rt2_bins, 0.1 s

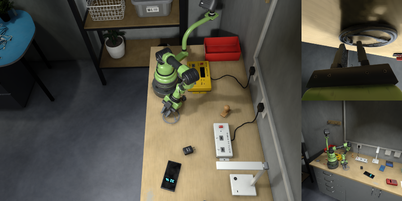R 144 -145 27, -8 -60 -80, 98 7 -16, 25. Camera 731 -630 1265, -47 32 -82, 67 74 -10

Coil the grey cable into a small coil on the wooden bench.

0 128 128 128 127 128 127 186
